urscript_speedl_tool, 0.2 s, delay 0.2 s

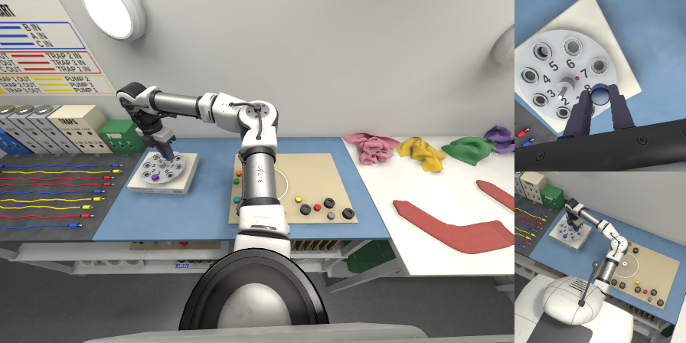R -338 458 466, 1 100 0, 94 -1 -35, 23. Base. Head -2 50. Camera 601, 0 76 64, 100 0 0

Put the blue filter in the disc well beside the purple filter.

speedl(in_tool([-0.115, -0.166, 0.052, 0.00, 0.00, 0.00]), a=5)
rq_move(212)
set_base([0.000, 0.000, 0.00])
set_head([0.00, 0.00])
